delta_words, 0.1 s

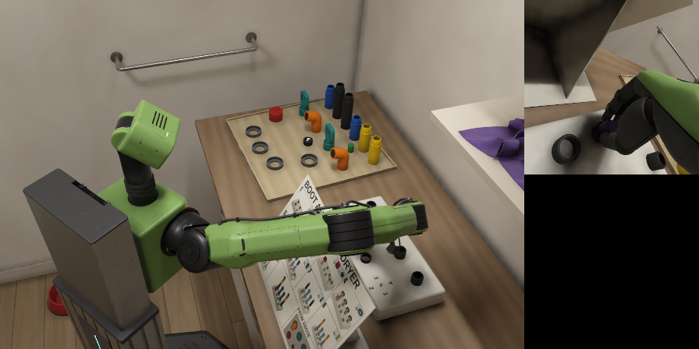R 239 1102 970, -3 96 26, -83 -17 53, 14, tips 15 31 124, 24 59 125, 6 61 125, -10 43 56. Base. Camera 1187, -1 67 75, 100 2 0

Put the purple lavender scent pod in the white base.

R right 0 close 14t501508498i499495498m501496499r500500500 B500500500
